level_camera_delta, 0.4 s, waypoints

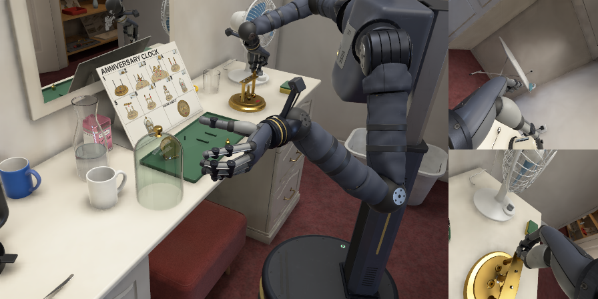R 162 624 1739, 0 100 1, 58 -1 82, 0, tips 24 50 120, 23 58 126, 5 56 124, -11 43 56, -22 42 51. L -12 372 672, -99 -12 -11, -10 -10 99, 96, tips 15 12 123, 21 -106 124, 4 -106 125, -13 -107 122, -28 -104 102. Camera 762, 3 51 86, 100 -5 0

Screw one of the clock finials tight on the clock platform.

R500499499500500500500t493497500i499496497m500499498r500500503l500500502 L500500499500500500500
